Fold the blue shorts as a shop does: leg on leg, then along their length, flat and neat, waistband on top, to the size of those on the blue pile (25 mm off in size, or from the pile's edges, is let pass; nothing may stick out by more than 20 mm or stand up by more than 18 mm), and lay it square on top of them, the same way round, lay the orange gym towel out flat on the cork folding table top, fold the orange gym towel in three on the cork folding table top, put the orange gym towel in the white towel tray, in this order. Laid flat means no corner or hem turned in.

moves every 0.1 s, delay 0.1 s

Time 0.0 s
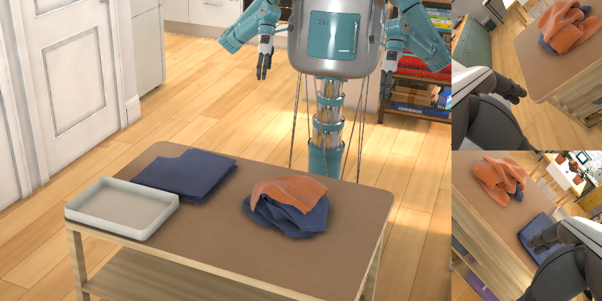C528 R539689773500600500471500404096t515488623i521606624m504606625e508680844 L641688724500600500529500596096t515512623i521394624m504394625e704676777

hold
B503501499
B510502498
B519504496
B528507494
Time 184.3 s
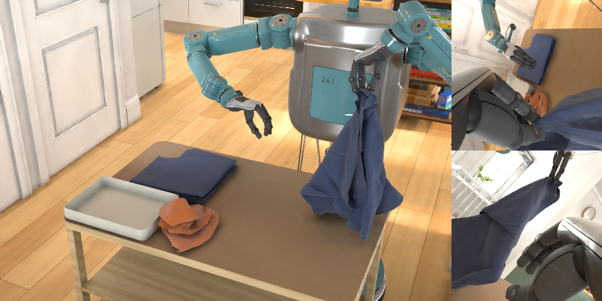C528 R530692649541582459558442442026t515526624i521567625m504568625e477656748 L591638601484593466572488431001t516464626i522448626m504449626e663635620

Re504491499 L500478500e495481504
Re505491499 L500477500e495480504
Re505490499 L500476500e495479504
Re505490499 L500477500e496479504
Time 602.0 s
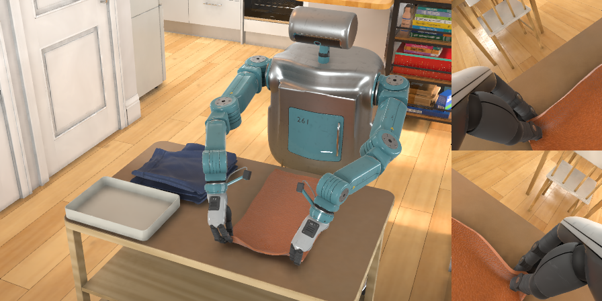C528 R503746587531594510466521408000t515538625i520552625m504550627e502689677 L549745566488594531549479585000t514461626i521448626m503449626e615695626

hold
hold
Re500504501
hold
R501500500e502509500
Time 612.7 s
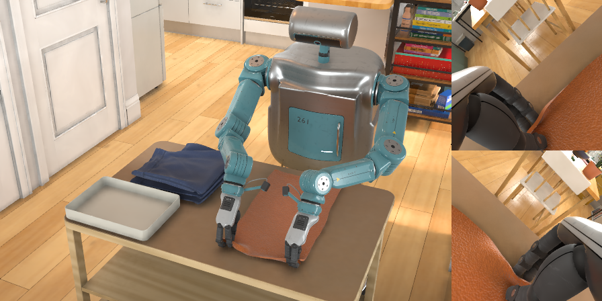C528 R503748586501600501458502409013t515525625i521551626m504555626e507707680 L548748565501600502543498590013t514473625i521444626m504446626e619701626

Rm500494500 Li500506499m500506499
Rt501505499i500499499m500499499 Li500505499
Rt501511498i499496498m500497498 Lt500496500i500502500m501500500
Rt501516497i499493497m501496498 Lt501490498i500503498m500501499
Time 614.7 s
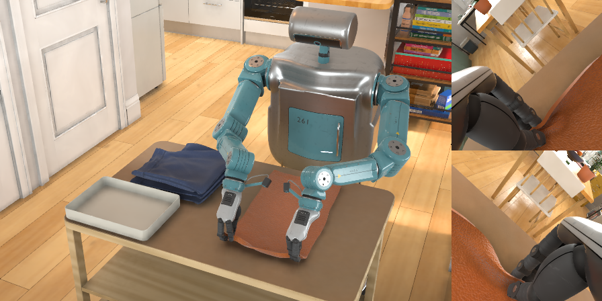C528 R504744587499600498457498410002t515529624i521545624m504547625e504709682 L548744566499600498543502590002t515469625i521453625m505453626e623700625

R504482509492499501500 L505482509494500505500
R504483510490499501500 L506483510494501507500
R505484512490499500500 L506484512494501508500
R505486512491500500500 L506486511494501507500
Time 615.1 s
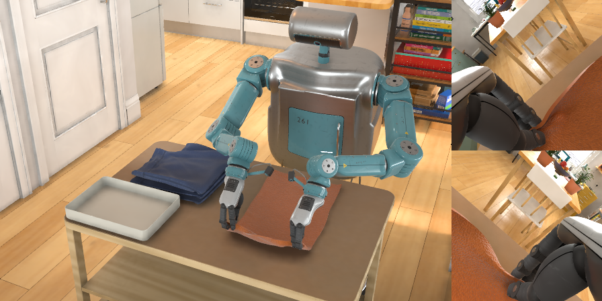C528 R505735591497599485458485410002t515529624i521545624m504548625e497715688 L550735570490599488542515589002t515469625i521452625m505453626e635701623

R504489511493500500500 L505490510495500505500
R503492509494500500500 L504492508496500504500
R503494507496499500500 L503494507497501503500
R502497505497499500500 L503496505498501502500
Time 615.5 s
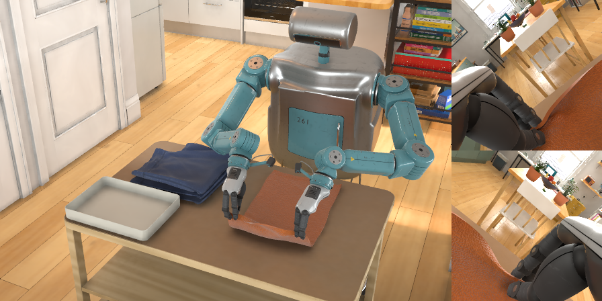C528 R507731594497597475459476412002t515529624i521545624m504548625e495718692 L552731573483597482541524588001t515469624i521452625m505453626e640703624

R501498502499500500500
hold
hold
hold
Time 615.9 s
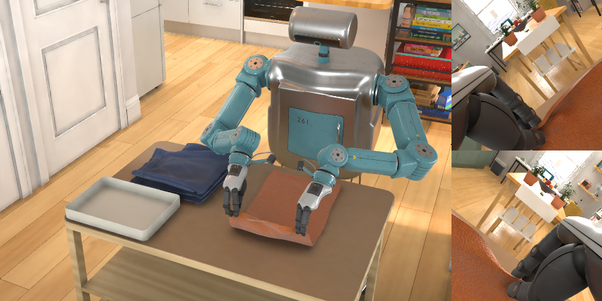C528 R507730596497596473459474413002t515529624i521545624m504548625e494719693 L553730575481596480541526587001t515469624i521452625m505453626e642703624

hold
hold
B496500500
B486500500
B472500500
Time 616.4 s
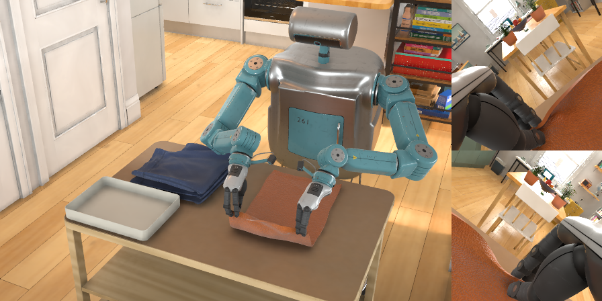C528 R508730596497596473459475412002t515529624i521545624m504548625e494719694 L553730575482596480542526587001t515469624i521452625m505453626e642703624

B459500500
B449500500
B443500500
B441501500
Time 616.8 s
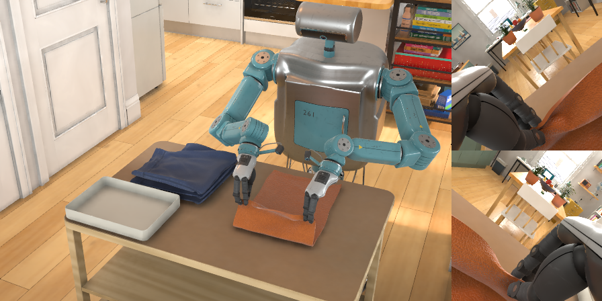C528 R516730614497596473459474412002t515529624i521545624m504548625e501719708 L561730593482596480542526587001t515469624i521452625m505453626e649703639

B444501500
B450500500
B460500500
B473500500
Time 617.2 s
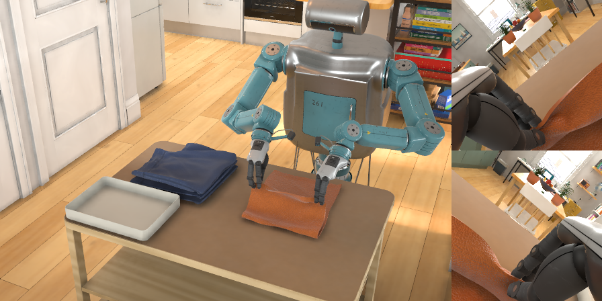C528 R526730636497596473459474413002t515529624i521545624m504548625e512719731 L571730615481596480541526587001t515469624i521452625m505453626e660703662

B487500500
R499502498 L499502498
hold
hold
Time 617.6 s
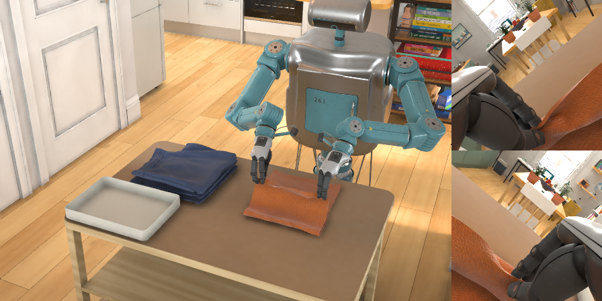C528 R528730640497596473459474412002t515529624i521545624m504548625e515719738 L573730619482596480541526587001t515469624i521452625m505453626e663703668

hold
hold
hold
R499498498 L499498498
R499494497499500500500 L499494497
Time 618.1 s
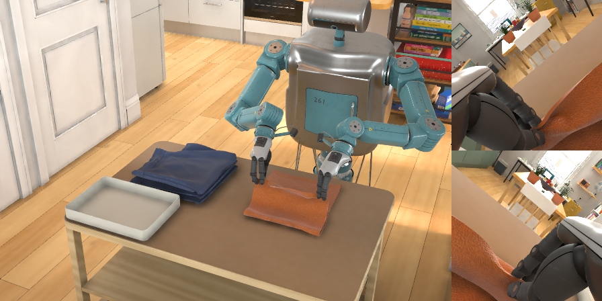C528 R528730640497596473459474412002t515529624i521545624m504548625e515719738 L573730619482596480541526587001t515469624i521452625m505453626e663703668

R498491495 L498491494499500501500
R496489492499500501500 L497489492498500501500
R495487489498500502500 L495487490498500501500
R494485488 L494485488498500501500
